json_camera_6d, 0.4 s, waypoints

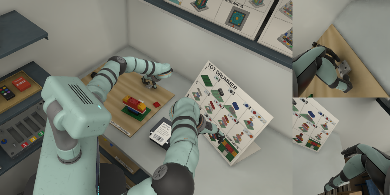R 207 150 981, -1 69 73, 100 -6 7, 81, tips 13 -10 103, 18 89 104, 3 90 105. L 16 -65 1612, -1 69 73, 81 43 -39, 27, tips 13 -12 91, 13 -66 92, 5 -37 62. Base. Camera 1140, 1 -69 -73
{"right": {"position": [0.207, 0.150, 0.981], "rotation": [-0.095, -0.723, 0.684, 0.995, -0.060, 0.075], "gripper": 0.081, "thumb": [0.013, -0.010, 0.103], "index": [0.018, 0.089, 0.104], "middle": [0.003, 0.090, 0.105]}, "left": {"position": [0.016, -0.065, 1.612], "rotation": [0.582, -0.586, 0.564, 0.813, 0.427, -0.395], "gripper": 0.027, "thumb": [0.013, -0.012, 0.091], "index": [0.013, -0.066, 0.092], "middle": [0.005, -0.037, 0.062]}, "base": [0.000, 0.000, 0.000]}

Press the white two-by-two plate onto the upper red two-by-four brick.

{"right": {"position": [0.207, 0.150, 0.981], "rotation": [-0.095, -0.723, 0.684, 0.995, -0.060, 0.075], "gripper": 0.081, "thumb": [0.013, -0.010, 0.103], "index": [0.018, 0.089, 0.104], "middle": [0.003, 0.090, 0.105]}, "left": {"position": [0.016, -0.061, 1.617], "rotation": [0.582, -0.587, 0.562, 0.813, 0.428, -0.395], "gripper": 0.018, "thumb": [0.013, -0.017, 0.091], "index": [0.014, -0.058, 0.092], "middle": [0.005, -0.037, 0.063]}, "base": [0.000, 0.000, 0.000]}
